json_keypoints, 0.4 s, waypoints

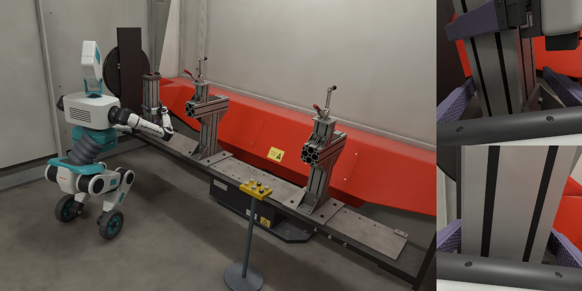R 633 -45 220, 50 87 0, 87 -50 0, 128. L 588 -84 127, 99 14 2, 14 -99 0, 128. Base. Camera -1538 -1502 1043, 85 33 -41, 39 -92 7
{"right": {"points": [572.5, -149.3, 220.3, 568.6, -8.4, 219.6, 696.7, -82.5, 220.0]}, "left": {"points": [468.7, -100.0, 125.3, 597.7, -156.8, 127.4, 577.4, -10.2, 127.0]}, "base": [0.0, 0.0, 0.000]}

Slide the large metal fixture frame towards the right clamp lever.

{"right": {"points": [594.2, -172.6, 221.1, 600.1, -31.7, 221.2, 722.7, -114.5, 222.1]}, "left": {"points": [468.7, -117.8, 127.7, 592.6, -184.9, 130.9, 584.3, -37.1, 129.4]}, "base": [-0.2, 0.0, 0.000]}
